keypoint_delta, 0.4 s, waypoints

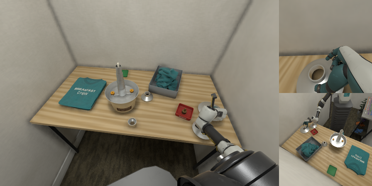R 519 676 500, 22 67 71, 96 0 -29, 51, tips 15 1 124, 15 91 125, 6 44 74, -10 40 66, -22 39 60. Base. Head -23 46. Camera 751, 0 72 70, 100 0 0

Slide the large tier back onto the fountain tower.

R506523526509501498493501503t500505500i500495500m500500500r500500500l500500500 B500500500 E500500
